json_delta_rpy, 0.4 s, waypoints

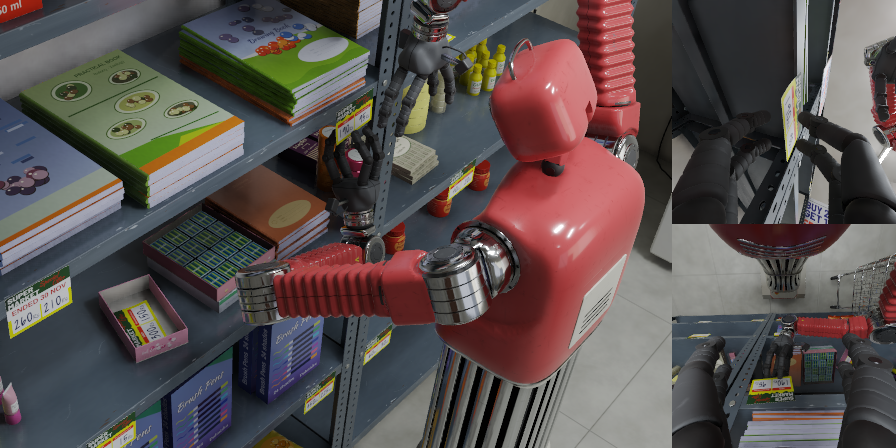R 291 1 1357, 0 0 -100, 0 100 0, 126, tips 18 -74 147, 18 74 147, -18 74 147, -18 -74 147. L 447 -28 1206, 40 -22 89, -92 -10 39, 30, tips 18 23 147, 18 -23 147, -18 -23 146, -18 23 147. Camera -472 1240 2294, 45 -62 -64, -76 -64 8

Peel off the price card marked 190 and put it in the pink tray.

{"right": {"position": {"x": -0.1, "y": 0.0, "z": -0.2}, "ring": {"ring_x": 0.0, "ring_y": 0.1, "ring_z": 0.0}}, "left": {"position": {"x": -0.2, "y": -0.6, "z": 12.9}, "rotation": {"roll": 0.4, "pitch": 0.4, "yaw": -0.6}, "grip": 0.24, "thumb": {"thumb_x": 0.0, "thumb_y": 0.7, "thumb_z": 0.0}, "index": {"index_x": 0.0, "index_y": -0.1, "index_z": -0.1}, "middle": {"middle_x": 0.0, "middle_y": -0.1, "middle_z": -0.1}, "ring": {"ring_x": 0.0, "ring_y": 0.1, "ring_z": -0.1}}}
